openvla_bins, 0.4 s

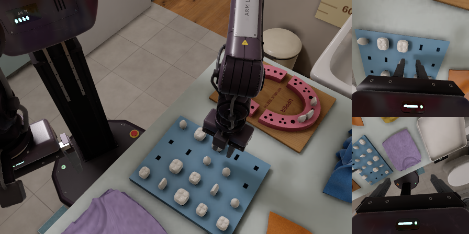R -221 107 537, 2 57 82, -87 41 -27, 110. L 124 84 850, 1 57 82, 84 44 -31, 29. Base. Camera 831, -1 -57 -82

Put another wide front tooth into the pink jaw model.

129 128 128 128 128 128 255 113 181 99 129 132 132 67 128 128 128
